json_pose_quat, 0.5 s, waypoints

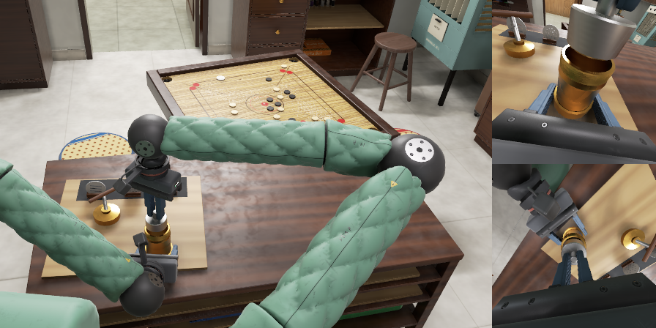R 552 -263 154, 0 0 -100, 68 74 0, 13. L 551 -263 26, 85 -31 -42, -34 -94 0, 67. Camera -200 -153 904, 72 -30 -63, -34 -94 7
{"right": {"position": [0.552, -0.263, 0.154], "rotation": [0.001, -0.364, -0.931, -0.001], "gripper": 0.013}, "left": {"position": [0.551, -0.263, 0.026], "rotation": [0.094, 0.831, -0.146, 0.529], "gripper": 0.067}}

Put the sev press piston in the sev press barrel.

{"right": {"position": [0.553, -0.263, 0.104], "gripper": 0.000}, "left": {"gripper": 0.057}}
